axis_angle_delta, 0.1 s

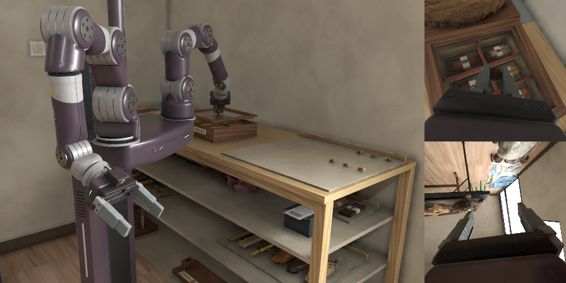R 294 -430 923, 86 -12 -50, 13 99 -2, 94. L 27 678 965, -32 63 -71, 88 47 2, 27. Base. Camera 705 -1042 1277, -37 90 -25, 92 38 1

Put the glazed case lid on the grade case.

right position: 0.0 0.0 0.0
left position: 0.0 -0.1 -0.6; rotation: 0.63 0.75 0.21 0.1; gripper: 1.7
base: 0.0 0.0 0.0
